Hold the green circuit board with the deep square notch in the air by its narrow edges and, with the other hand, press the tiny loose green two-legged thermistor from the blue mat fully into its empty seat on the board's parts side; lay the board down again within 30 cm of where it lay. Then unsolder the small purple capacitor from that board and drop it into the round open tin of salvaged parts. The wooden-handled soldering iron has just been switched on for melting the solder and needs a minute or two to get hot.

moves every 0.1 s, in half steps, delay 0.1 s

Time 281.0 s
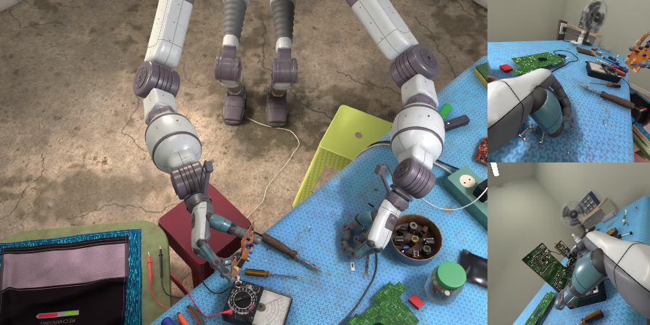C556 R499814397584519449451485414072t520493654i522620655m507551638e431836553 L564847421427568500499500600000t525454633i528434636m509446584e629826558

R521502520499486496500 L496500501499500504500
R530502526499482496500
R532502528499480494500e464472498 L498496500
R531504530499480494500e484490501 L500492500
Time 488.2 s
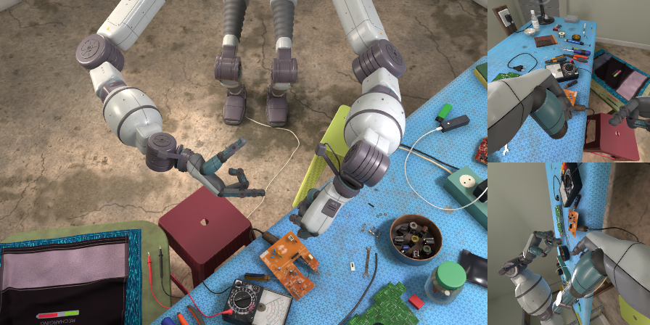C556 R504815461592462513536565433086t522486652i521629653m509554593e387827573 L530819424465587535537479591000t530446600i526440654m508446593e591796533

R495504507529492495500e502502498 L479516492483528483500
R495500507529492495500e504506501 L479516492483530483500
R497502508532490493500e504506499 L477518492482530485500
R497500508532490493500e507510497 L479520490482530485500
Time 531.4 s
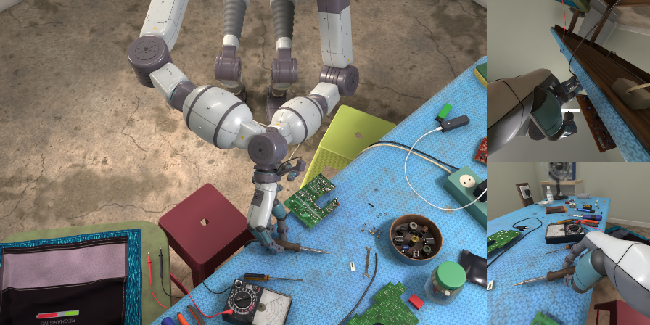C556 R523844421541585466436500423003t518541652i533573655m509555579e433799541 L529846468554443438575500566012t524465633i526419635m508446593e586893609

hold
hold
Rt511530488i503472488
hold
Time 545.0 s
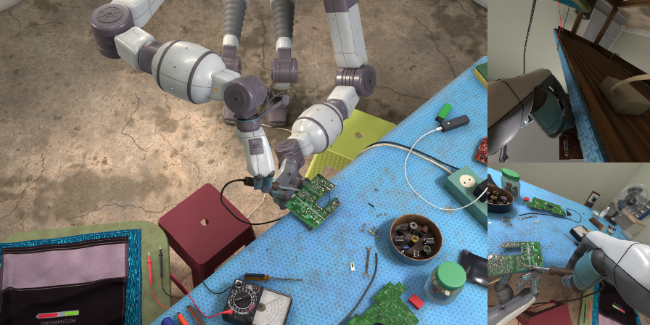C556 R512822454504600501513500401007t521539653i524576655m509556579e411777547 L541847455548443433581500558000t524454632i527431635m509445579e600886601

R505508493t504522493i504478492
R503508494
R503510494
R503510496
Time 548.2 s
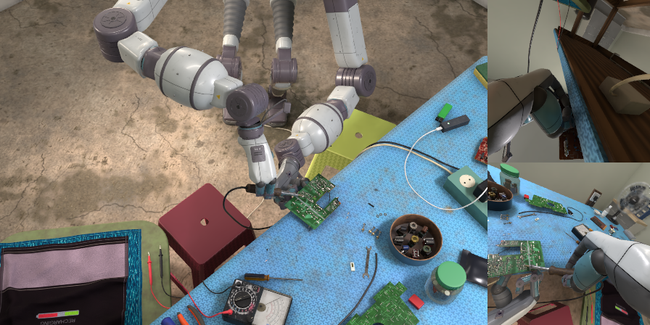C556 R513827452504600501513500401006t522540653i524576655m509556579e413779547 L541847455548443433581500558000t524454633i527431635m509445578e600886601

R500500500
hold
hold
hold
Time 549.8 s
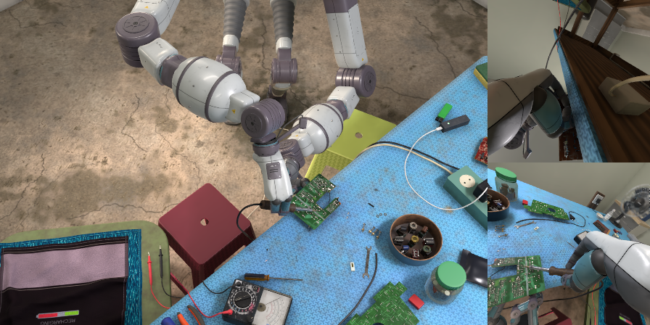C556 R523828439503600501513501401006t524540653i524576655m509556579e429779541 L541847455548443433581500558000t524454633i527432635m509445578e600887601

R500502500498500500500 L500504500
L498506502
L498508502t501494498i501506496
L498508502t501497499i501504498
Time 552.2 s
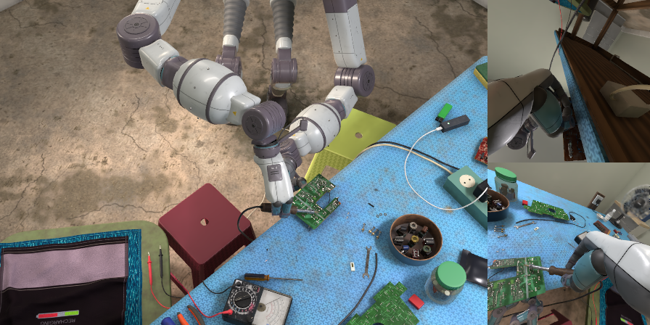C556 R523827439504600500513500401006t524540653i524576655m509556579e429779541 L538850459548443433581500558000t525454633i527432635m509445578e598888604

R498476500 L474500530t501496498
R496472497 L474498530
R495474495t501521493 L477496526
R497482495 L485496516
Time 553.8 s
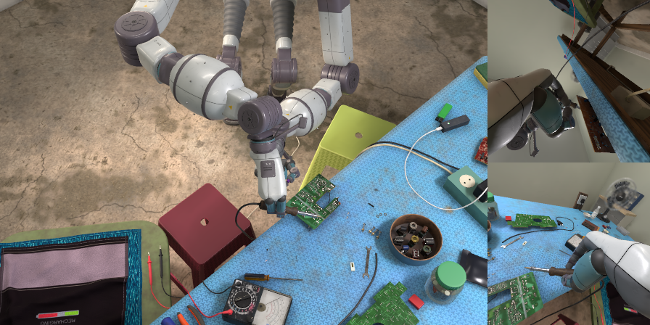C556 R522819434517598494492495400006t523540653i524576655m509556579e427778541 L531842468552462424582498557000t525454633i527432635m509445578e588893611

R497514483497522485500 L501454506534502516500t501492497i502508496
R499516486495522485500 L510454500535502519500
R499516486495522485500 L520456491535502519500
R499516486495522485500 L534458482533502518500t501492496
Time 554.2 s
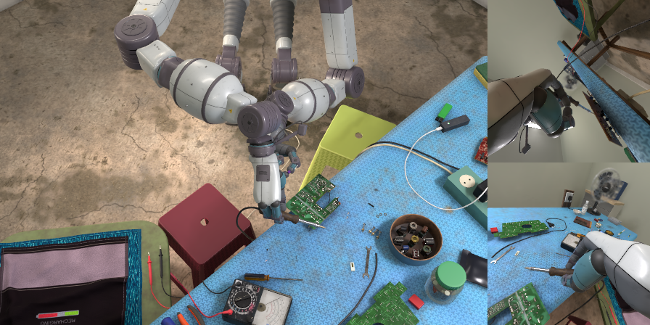C556 R522823429528595486473494404006t523540653i524576655m509556579e427783541 L533832468554491417583493555000t525454633i528432635m509445578e592887598

R501518486495522485500 L545460476533502518500
R499516486495524485500 L554462471535502519500
R499516486495524485500 L556460469535502519500
R498516487495522485500e504516499 L559462466533502518500
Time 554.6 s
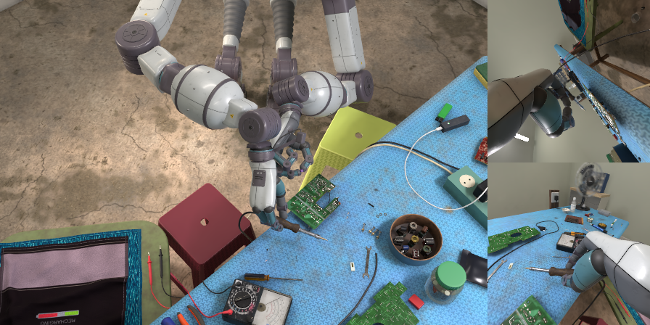C556 R522826426536590477456495410006t523540653i524576655m509556579e428788541 L543825462552518417585491552000t524453633i528432635m509445578e598878584

R499516486495522485500e504516501 L562464462533502518500
R499518486495522485500e508520499 L571470458533502518500
R500520486495522485500e511522498 L582478450530502515500
R498524487497522485500 L590490441526502513500
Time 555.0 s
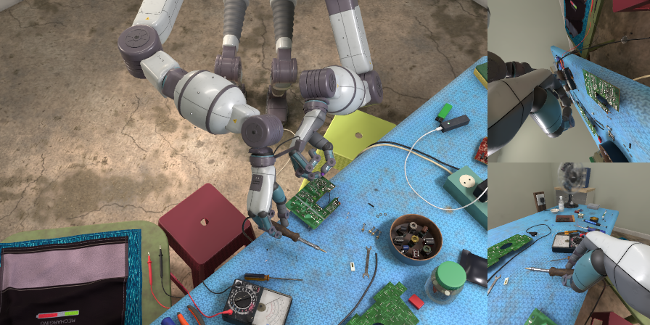C556 R522829423541586469444497417006t523540653i524576655m509556579e429792541 L556820455548540422587490548000t524453633i528432635m509445578e603866572

R498532487496520487500 L590500439520502512500
R499534492497514491500 L590502439517500509500
R501534496499508496500 L590504441517500509500
R500528500 L592502441517500509500
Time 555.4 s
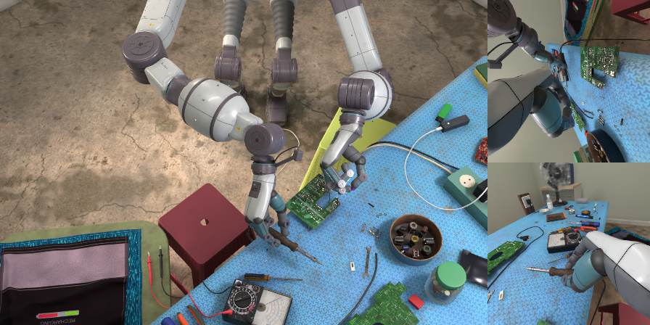C556 R522836420544581462434500425006t523540653i524576655m509556579e431797541 L577820441543557430588490546000t524453633i528432635m509445578e610856566

R502526500 L590504441517502509500
R502518500 L590506441515502507500
R500516500e500502502 L590506441515502507500
R498512500 L583516444515500509500
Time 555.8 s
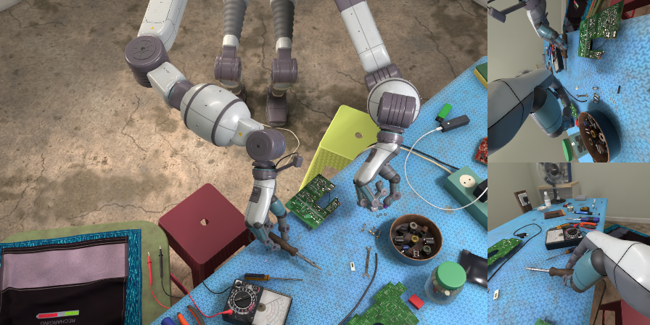C556 R522840420544581461433501425006t523540653i524576655m509556579e432800542 L594822430539566436589490544000t524453633i528432635m509445578e615845560

R498510500 L574526450513500506500
R500510502 L555538463508500503500
R500508500 L539540474504500503500
L524536482502500502500
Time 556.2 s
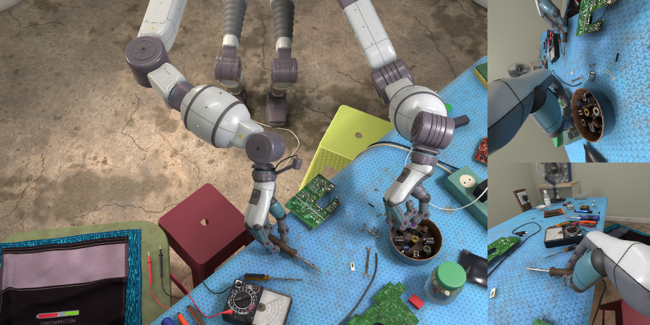C556 R522843420544581461433500425006t523540653i524576655m509556579e432801542 L608828421535573441590491543000t524453633i528432635m509445578e616839557

L517526487502500500500
L512518492
L509514494502500500500
L505510497
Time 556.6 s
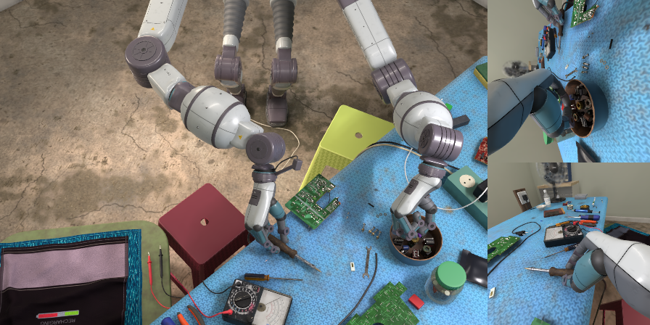C556 R522843420544581461433500425006t523540653i524576655m509556579e432801542 L612834418535574443590491543000t524453633i528432635m509445578e616838556

R500500500
hold
Lt503492497
hold
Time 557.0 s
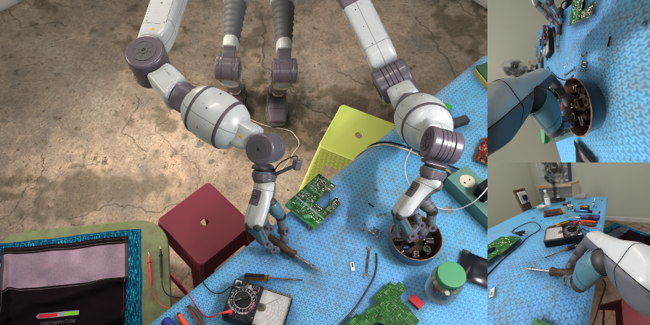C556 R522843420544581461433500425006t523540653i524576655m509556579e432801542 L612835418535574443590491543000t524453633i528432635m509445578e616838556

R500502500 L498504500
R500504500 L496508499
R500504500 L496510499
R500504500 L496510499
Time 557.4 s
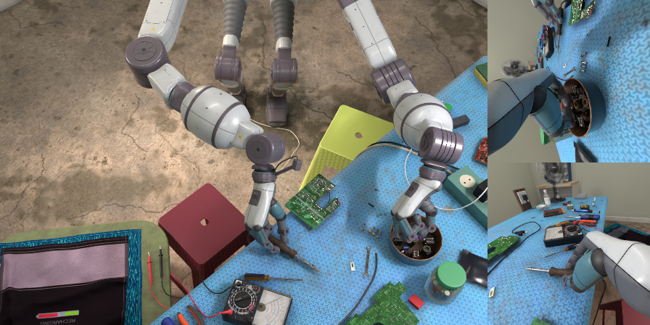C556 R522844420544581461433500425006t523540653i524576655m509556579e432801542 L612836418535574443590491543000t525453633i528432635m509445578e616839556

R500504500 L496508499
R500506500 L496508499
R500500500 L500498500
L502496500
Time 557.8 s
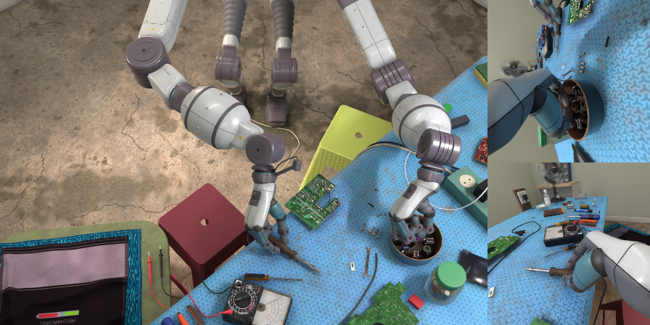C556 R522844420544581461433500425006t523540653i524576655m509556579e432801542 L611837418535574443590491543000t525453633i528432635m509445578e616839557

hold
hold
hold
hold
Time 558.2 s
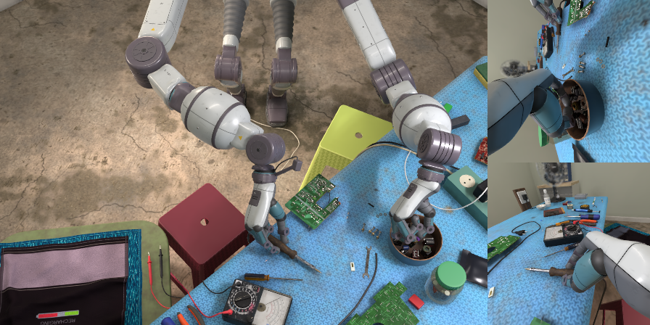C556 R522844420544581461433500425006t523540653i524576655m509556579e432801542 L611837418535574443590491543000t525453633i528432635m509445578e616839557

Rt501514496i502485496 Lt501495498i500505497
Rt500503499i500497499 Lt500499499i500501499
Rt500499500i500501500 Lt500501500i500499500
hold
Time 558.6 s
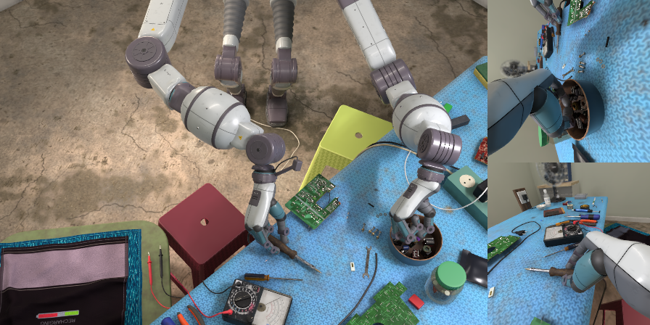C556 R522844420544581461433500425007t522539653i524577655m509556579e432801542 L611837418535574443590491543000t525454634i528431636m509445578e616839557

Rt500499500 Lt500501500i500499500
Rt500499500i500500499 Lt500501500
Rt500496500i500503500 Lt500504500i500497500
Rt500492500i499508500m500499505 Lt500508499i499491499m500501505
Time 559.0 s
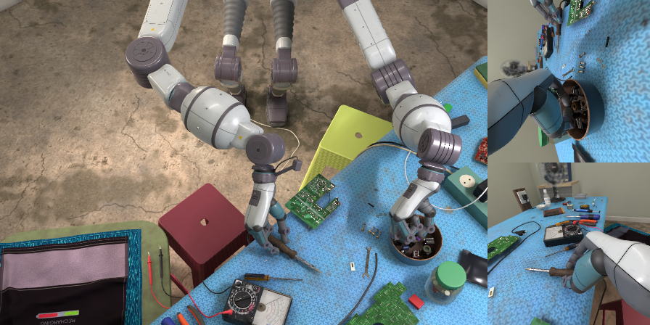C556 R522844420544581461433500425010t522537653i524579655m509556579e432801542 L611837418535574443590491543000t525456634i528429636m509445578e616839557

Rt499490500i498511500m500498509 Lt500510500i499489499m500500507
Rm500498509 Lt500510501i498490500m500499509
Ri499504500m500500507 Lt499505500m500500508
Rm500500505 Lm500501506
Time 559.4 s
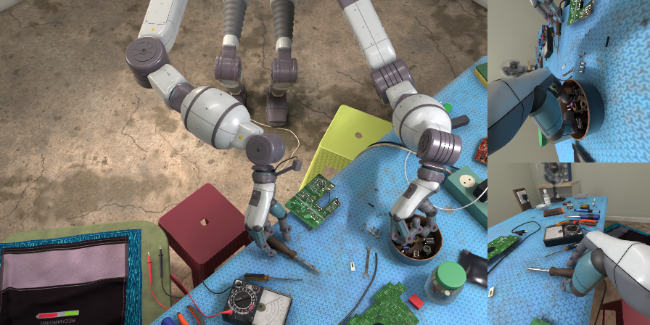C556 R522844420544581461433500425024t522528653i522589655m509554588e432801542 L611837418535574443590491543015t525467634i526418635m509445587e616839557

Rm500501504 Lm500501504
hold
Lm500500502
Lm500500501
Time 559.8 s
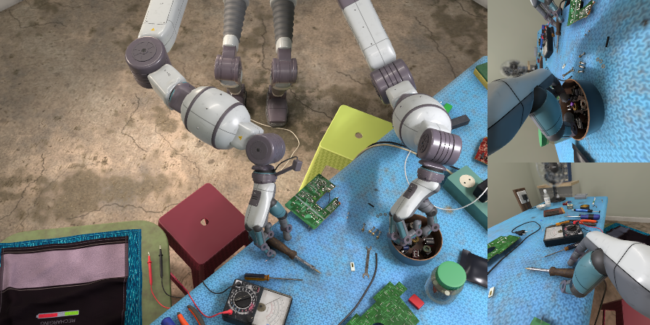C556 R522844420544581461433500425025t521527653i522590655m509555592e432801542 L611837418535574443590491543016t524467633i526416635m509446592e616839557

hold
hold
R500496500 L500498500
R500488500 L500488500
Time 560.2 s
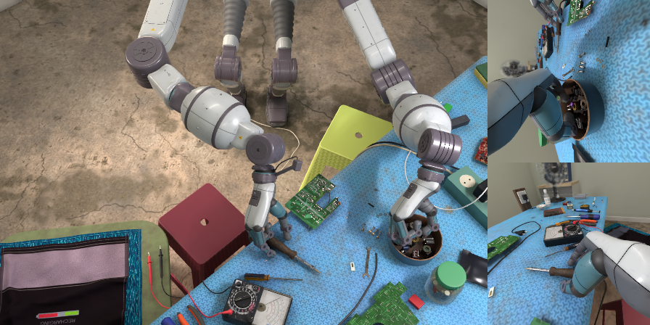C556 R522844420544581461433500425025t521527653i522590655m509555593e432801542 L611837418535574443590491543016t524467633i526416635m509446593e616839557

R500474500 L500474500
R500460502 L500460502
R499448508 L501448508
R494432521e477466502 L498432520
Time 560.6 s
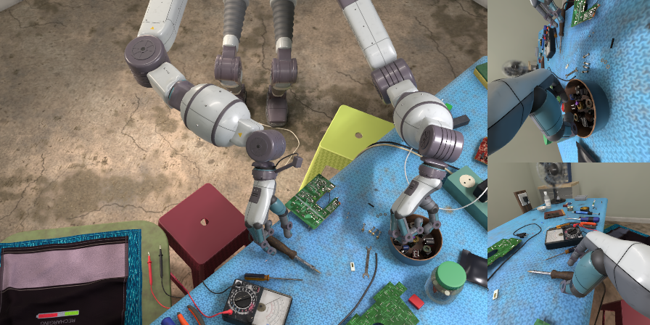C556 R522836421544581461433500425025t521527653i522590655m509555593e431798542 L611829418535574443590491543016t524467633i526416635m509446593e616836555

R488420534e462458505 L496420536
R481416551e452458510 L494416554
R479422559e449466513 L495424564
R482432556e455470514 L495436560
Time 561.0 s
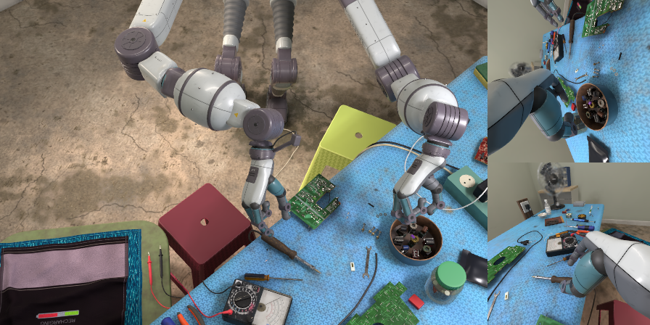C556 R519821429544581461433500426025t521527653i522590655m509555593e422790543 L610814427535574442590491542016t524467633i526416635m509446593e620833556

R484446546e463474512 L497448548
R487458536e474480510 L498458536
R491472527e481486507 L497470526
R496484513 L498486514
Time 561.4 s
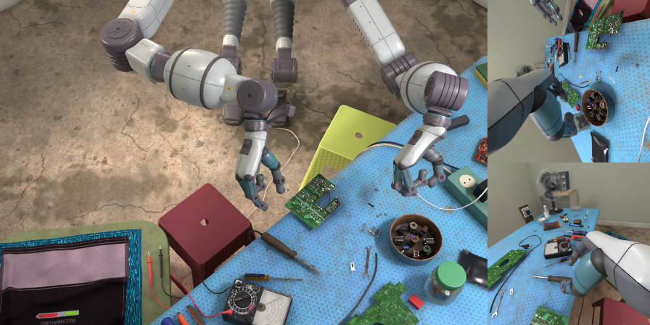C556 R516809439544581461433500426025t521527653i522590655m509555593e415786545 L609802437535574442590491542016t524467633i526416635m509446593e623832557

hold
L500502498
hold
hold
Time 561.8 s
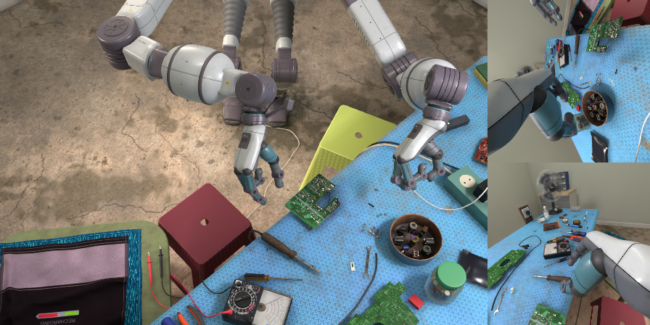C556 R515809439544581461433500425025t521527653i522590655m509555593e415785545 L609802438534574443590491542016t524467633i526416635m509446593e623832557

hold
hold
hold
hold
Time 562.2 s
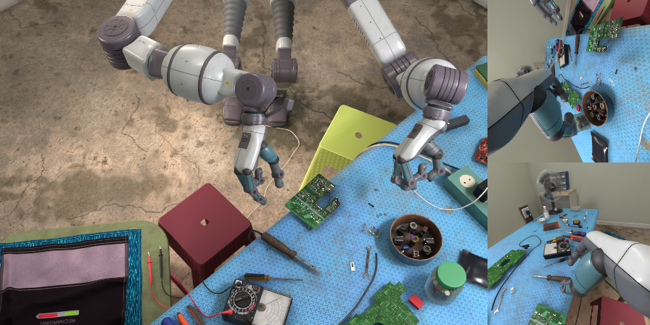C556 R515809439544581461433500425025t521527653i522590655m509555593e415785545 L609802438534574443590491542016t524467633i526416635m509446593e623832557

hold
hold
hold
hold
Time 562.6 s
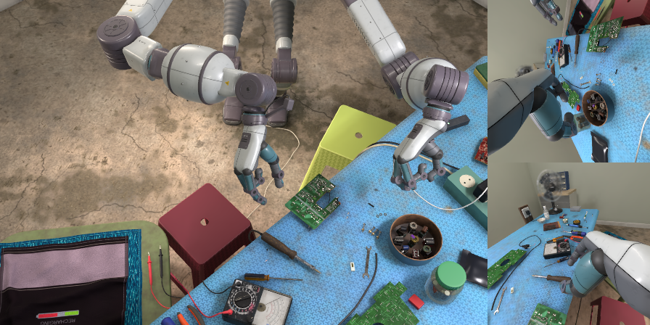C556 R515809440544581461433500425025t521527653i522590655m509555593e415785546 L609802438534574443590491542016t524467633i526416635m509446593e623832557

hold
hold
hold
hold
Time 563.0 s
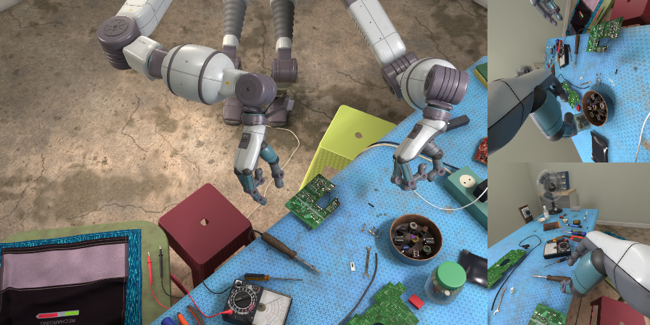C556 R515809440544581461433500425025t521527653i522590655m509555593e415785546 L609802438534574443590491542016t524467633i526416635m509446593e623832557

done
